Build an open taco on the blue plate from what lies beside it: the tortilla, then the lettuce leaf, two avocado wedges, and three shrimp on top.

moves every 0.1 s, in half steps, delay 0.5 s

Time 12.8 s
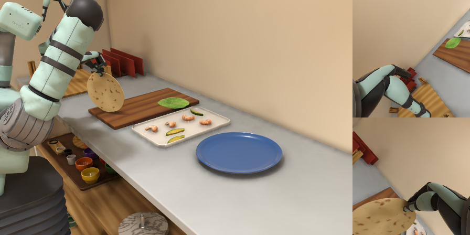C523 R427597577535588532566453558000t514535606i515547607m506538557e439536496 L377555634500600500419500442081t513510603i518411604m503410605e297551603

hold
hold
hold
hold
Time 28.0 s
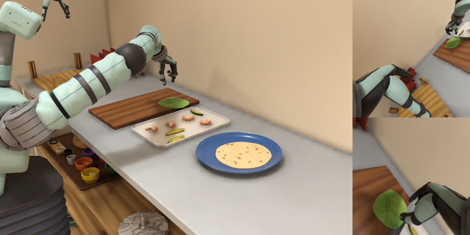C523 R486614596500600500570500572019t512517605i513561605m506536562e463568504 L377555634500600500419500442081t513510603i518411604m503410605e297551603

R499528496
R499524496
R499514498
hold
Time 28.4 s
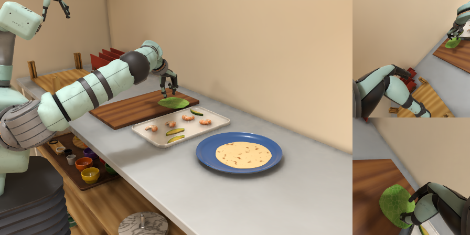C523 R486628596500600500570500572019t512517605i513561605m506536562e465574505 L377555634500600500419500442081t513510603i518411604m503410605e297551603

hold
hold
hold
R499498496
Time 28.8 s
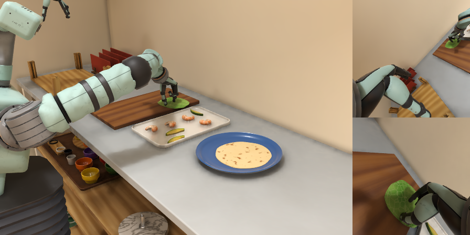C523 R486634596500600500570500572019t512517605i513561605m506536562e466577505 L377555634500600500419500442081t513510603i518411604m503410605e297551603

R499500496
R499500498
R499500498
Rt500501500
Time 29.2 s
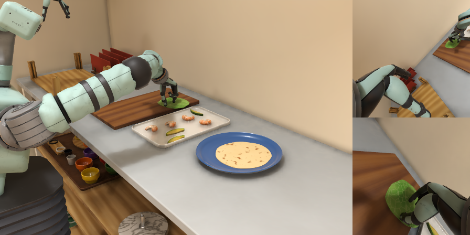C523 R486634596500600500570500572019t512517605i513561605m506536562e466578505 L377555634500600500419500442081t513510603i518411604m503410605e297551603

Ri500499500
Rt501501500
hold
hold
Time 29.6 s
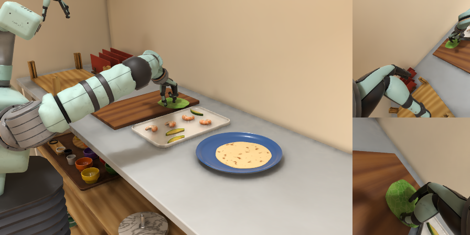C523 R485635596500600500570500572019t512517605i513561605m506536562e466578505 L377555634500600500419500442081t513510603i518411604m503410605e297551603

Rt500505500i500494500
hold
Rt500505500i500494500
R499502496t500505500i501493500
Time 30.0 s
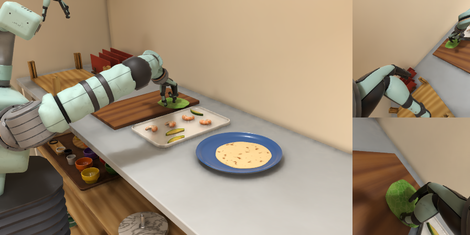C523 R485635596500600500570500572018t512518605i513561605m506536562e466578505 L377555634500600500419500442081t513510603i518411604m503410605e297551603

R499500496t500505500i501492500
Ri501491499
Rt500505500i500497499
Rt500505500
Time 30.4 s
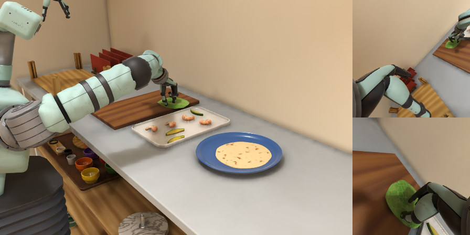C523 R486634597500600500570500572013t513521605i512559606m506536562e466578505 L377555634500600500419500442081t513510603i518411604m503410605e297551603

Rt500505500
Rt500506500
Rt500507500
Rt500507499
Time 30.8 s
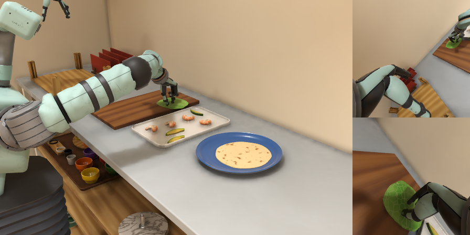C523 R486634597500600500570500572006t513526605i513553606m506536562e466578505 L377555634500600500419500442081t513510603i518411604m503410605e297551603

Rt500509499
Rt500508499
Ri500498500
Rt501507497i501492498m500500499
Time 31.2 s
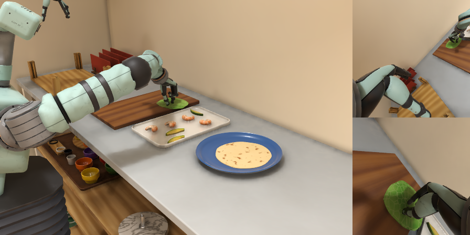C523 R485634596500600500570500572002t513530605i513553605m506536562e466578505 L376555634500600500419500442081t513510603i518411604m503410605e297551603

Rt502512496i502488497m500500497
Rt501513495i502487496
Rm500500497
R499500498m500500497
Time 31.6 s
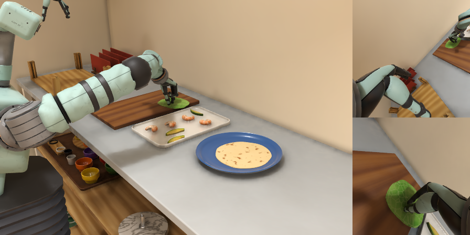C523 R485634596500600500570500572000t512536605i513553605m506537562e466578505 L377555634500600500419500442081t513510603i518411604m503410605e297551603

hold
Rm500500497
hold
Rm500500497
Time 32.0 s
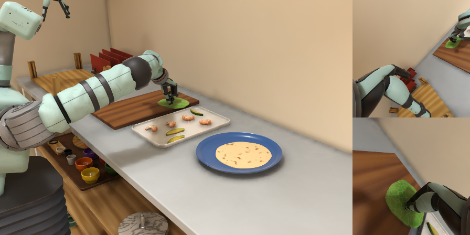C523 R486635596500600500570500572000t512541604i513548605m506537560e466578505 L377555634500600500419500442081t513510603i518411604m503410605e297551603

hold
Rm500500498
Rm500500498
R499496498
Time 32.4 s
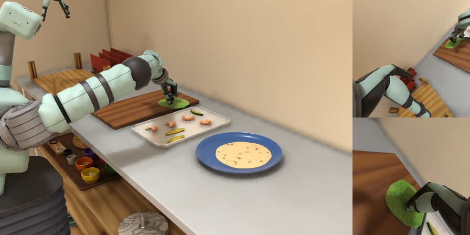C523 R486635596500600500570500572000t512541604i513548605m506537557e466578505 L377555634500600500419500442081t513510603i518411604m503410605e297551603

R499494498m500500498
R500484498
R502466499502500500500
R507448504
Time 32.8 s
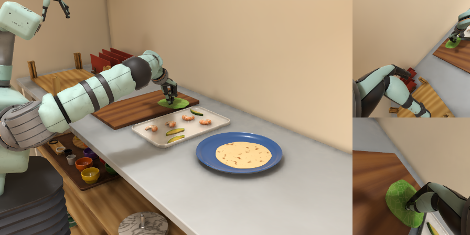C523 R486635596500600500570500572000t512541604i513548605m506538555e466578505 L377555634500600500419500442081t513510603i518411604m503410605e297551603

R512434509
R517424515t502508496
R524410520
R522412520t501505498i501493498m500500499
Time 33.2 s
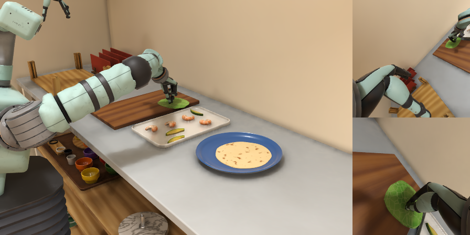C523 R486633597500600500570500572000t512541604i513548605m506538553e466577505 L377555634500600500419500442081t513510603i518411604m503410605e297551603

R517430515t501500499i501498500m500500501
R511454507m500500502
R504478501m500499503
Rt500502499i500498499m500499503
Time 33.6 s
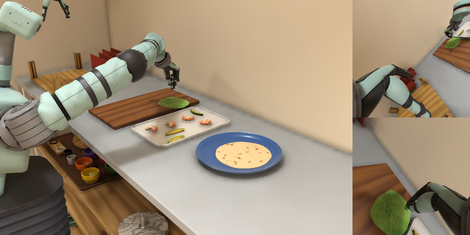C523 R489618600500600500570500572000t512540604i513548605m506538553e463573508 L377555634500600500419500442081t513510603i518411604m503410605e297551603

hold
Ri500498499
Rm500500501
hold
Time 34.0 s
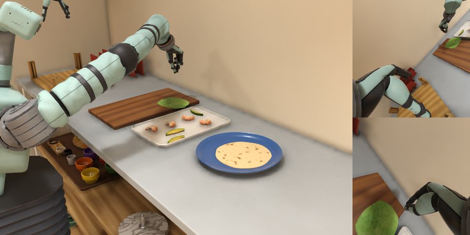C523 R492605604499600500570500572000t513538604i514548605m506538554e456570515 L377555634500600500419500442081t513510603i518411604m503410605e297551603

R500498494t500498501i499501501m499500506
Ri500498501
Rt500499500i500496500
Ri501494499
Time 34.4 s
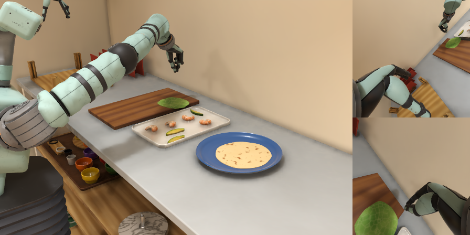C523 R492605604500600500570500572000t513538604i514548605m506537556e456570515 L377555634500600500419500442081t513510603i518411604m503410605e297551603

Rt501504499
R495500495t501508497i501493497m500500498
R490520491t501505499i501497499m501500497
R485546486500502500500
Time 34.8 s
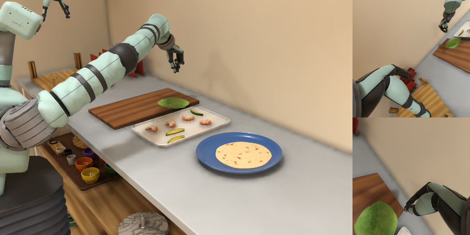C523 R493605603500600500570500572000t512536604i513548606m505536562e456570515 L377555634500600500419500442081t513510603i518411604m503410605e297551603

R480568481500504500500m500500497
R474582479500504500500
R476578482i500495499
R481564485500502500500i500495498
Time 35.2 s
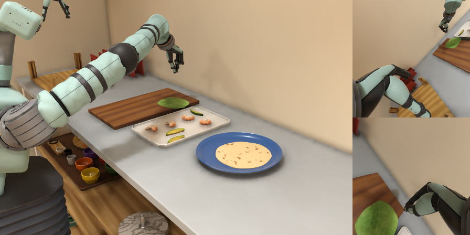C523 R492606603500600500570500572000t512537604i514545605m505537561e456570515 L377555634500600500419500442081t513510603i518411604m503410605e297551603

R486546490t500504499i500495498
R493532494
R497526495t501504498
R497522495t501504498i501496499
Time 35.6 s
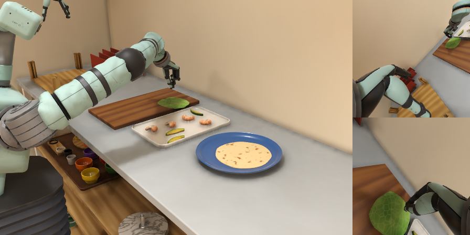C523 R488622600501600500572499570000t513537604i514546606m505537558e462572509 L377555634500600500419500442081t513510603i518411604m503410605e297551603

R499512496
Ri501496499
R499500498t501508497i501493497
Rt501512496i501489496m500500498
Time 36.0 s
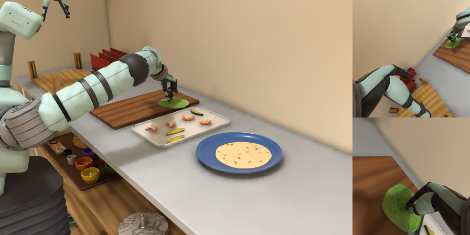C523 R486632598501600500572499569000t512537605i514545605m505537558e464576507 L377555634500600500419500442081t513510603i518411604m503410605e297551603

hold
R493500494i502489496m500500497
R488500491
R482500489m500500498
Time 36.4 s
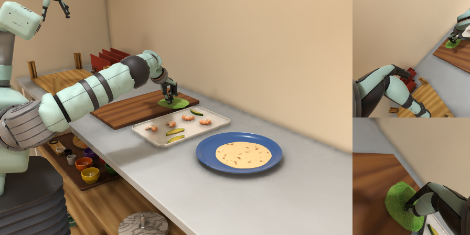C523 R486635598501600500572499569000t512537604i514545606m505537558e465578507 L377555634500600500419500442081t513510603i518411604m503410605e297551603

R476500488m500501498
R468500486
R463500483
R459500482
